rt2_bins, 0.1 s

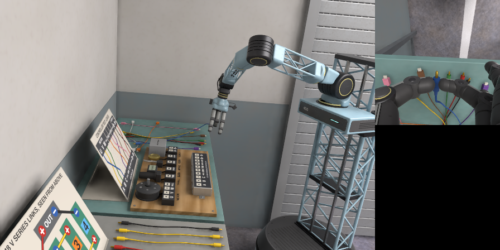R 504 -441 918, 17 -6 -98, 39 92 1, 5, tips 0 -17 158, 30 94 176, 0 12 161, -30 95 176. Base. Camera 1521 1371 1612, -40 -86 -32, -92 39 8

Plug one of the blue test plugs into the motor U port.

0 121 131 118 124 117 128 255 128 129 127 128 128 128 128 126 127 128 128 128 128 128 128
